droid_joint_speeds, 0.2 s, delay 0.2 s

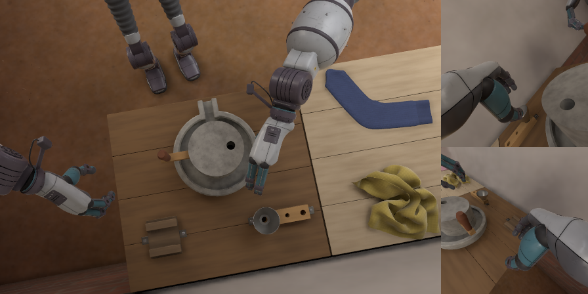R joints 52 65 -22 119 74 -70 34, 628 -297 962, -18 33 -93, 98 18 -12, 62, tips 21 16 153, 30 99 154, 6 99 154. L joints 71 53 -55 115 36 -29 22, 767 106 959, 50 -28 -82, -59 58 -56, 55, tips 21 -20 153, 30 -95 155, 6 -96 154. Torso joints 446. Camera 784 -5 1881, -13 5 -99, 38 93 0

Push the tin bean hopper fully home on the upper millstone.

[-0.01, 0.00, 0.00, 0.00, 0.00, 0.00, 0.00, 0.48, 0.000, 0.000, 0.000, 0.000, 0.000, 0.000, 0.000, 0.000, 0.000, -0.14, -0.25, 0.07, -0.47, -0.16, 0.26, 0.14, 0.54, 0.000, 0.000, 0.000, 0.000, 0.000, 0.000, 0.000, 0.000, 0.000, 0.002]
